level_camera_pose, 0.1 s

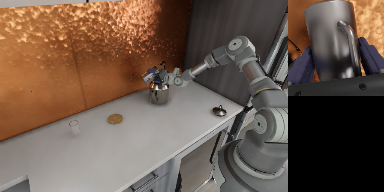R 53 526 1029, -74 16 66, -38 -91 -20, 73. Camera 751, 0 56 83, 100 0 0
R513631507426516566462409480073

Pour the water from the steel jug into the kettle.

R514631507423513563472405484063
